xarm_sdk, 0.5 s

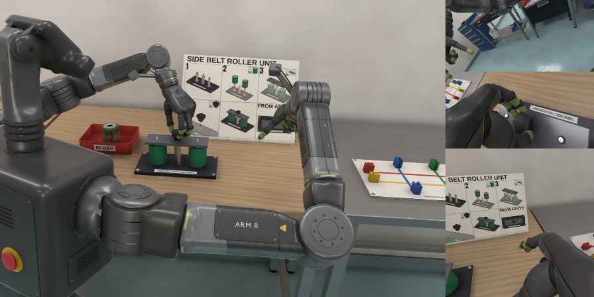R 539 -320 202, 8 57 -82, 99 -14 0, 96, tips 15 -10 124, 23 102 126, 7 104 125, -10 41 66, -21 39 60. L 519 -35 126, 0 1 -100, 35 94 1, 27, tips 18 -26 124, 24 -68 125, 6 -69 125, -10 -43 57, -22 -42 52. Base. Camera -345 -558 643, 80 34 -49, 42 -91 5
right.set_servo_cartesian([539.4, -319.6, 201.9, -179.9, -34.9, 81.7])
right.set_gripper_position(850)
right.move_thumb(15.0, -10.0, 123.7)
right.move_index(23.5, 102.1, 125.5)
right.move_middle(6.6, 104.4, 125.0)
right.move_ring(-9.8, 40.6, 66.2)
right.move_little(-21.4, 39.4, 59.7)
left.set_servo_cartesian([519.4, -34.8, 125.8, 179.5, -0.1, 159.3])
left.set_gripper_position(243)
left.move_thumb(17.9, -25.9, 124.1)
left.move_index(24.3, -68.1, 125.0)
left.move_middle(5.9, -68.8, 124.7)
left.move_ring(-10.3, -42.6, 57.2)
left.move_little(-21.7, -41.7, 52.0)
base.move(0.0, 0.0, 0.0)

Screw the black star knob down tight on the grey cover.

right.set_servo_cartesian([539.7, -319.4, 201.9, -179.9, -35.0, 81.7])
right.move_thumb(15.1, -10.2, 123.6)
right.move_index(23.6, 104.2, 124.8)
right.move_middle(6.6, 104.9, 125.8)
right.move_ring(-9.9, 40.6, 65.4)
right.move_little(-21.2, 39.4, 59.8)
left.set_servo_cartesian([520.3, -36.2, 125.5, 180.0, 0.0, 138.3])
left.set_gripper_position(321)
left.move_thumb(16.8, -20.1, 124.3)
left.move_index(24.4, -71.3, 124.8)
left.move_middle(6.7, -72.2, 124.7)
left.move_ring(-10.3, -41.7, 57.1)
left.move_little(-21.2, -41.4, 51.2)
base.move(0.1, 0.0, 0.0)
